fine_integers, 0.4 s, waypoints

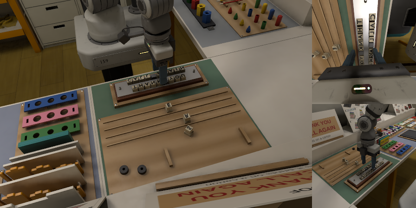R 390 114 860, 0 0 -100, -100 -5 0, 54. Camera 922 -12 1349, -64 13 -75, 27 96 -6
39003,11444,85995,22805,-21591,-7,5440

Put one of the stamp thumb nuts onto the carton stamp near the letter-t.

45828,7028,86774,27438,-15309,-26,3159
